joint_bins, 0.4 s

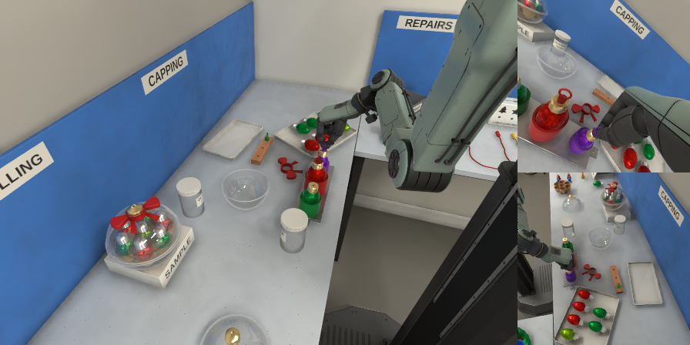R joints 82 6 93 38 -85 -72, 275 -424 124, 6 -2 -100, 98 -17 6, 0, tips 19 53 148, 22 65 150, 8 53 80, -13 50 71. Torso joints 817. Base. Camera 275 452 713, 20 -74 -64, -97 -25 -1

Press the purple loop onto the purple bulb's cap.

128 129 126 128 129 128 0 127 125 129 127 131 128 128 128 127 128 129 127 128 128 128 128
